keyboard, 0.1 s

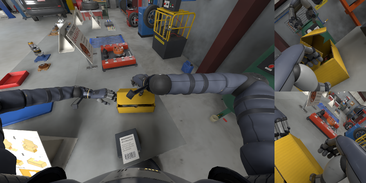R -1 383 349, -9 97 23, -45 -25 86, 54, tips 15 12 125, 21 82 126, 4 81 126, -12 82 122, -28 84 109. L -173 519 355, 57 82 2, -82 57 -2, 54, tips 15 -12 125, 21 -81 125, 4 -81 126, -13 -82 122, -27 -84 109. Base. Head 0 49. Camera 1409, 0 76 66, 100 0 0

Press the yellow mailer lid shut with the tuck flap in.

R> a7 f2 s3 i1 e4 j1 x1 L> x1
